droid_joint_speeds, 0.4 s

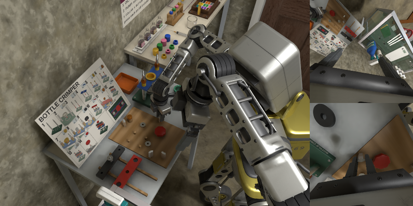R joints 62 68 -94 115 66 -68 25, 342 -292 830, 0 0 -100, -46 89 0, 23. L joints -19 147 73 101 136 -97 64, 316 119 1349, 29 -1 -96, 0 100 -1, 110. Torso joints 463. Base. Camera 386 533 1953, -1 -63 -78, -100 3 0

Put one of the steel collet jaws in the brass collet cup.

[0.24, 0.49, 0.19, 0.28, 0.35, -0.25, -0.62, 0.89, 0.00, 0.00, 0.00, 0.00, 0.00, 0.00, 0.00, 0.00, 0.000, 0.000, 0.000, 0.000]
